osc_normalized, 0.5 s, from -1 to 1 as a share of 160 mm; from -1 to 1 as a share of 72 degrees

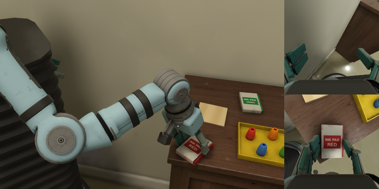R 444 -418 834, 36 -2 -93, 26 -96 12, 63. L 267 154 808, 82 -21 -54, -11 -97 21, 120. Camera 67 -778 1388, 41 67 -61, 85 -52 0

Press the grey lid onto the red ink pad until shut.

[0.001, 0.000, 0.070, 0.027, 0.008, 0.000, -0.11, 0.000, 0.000, 0.000, 0.000, 0.000, 0.000, -1.00]
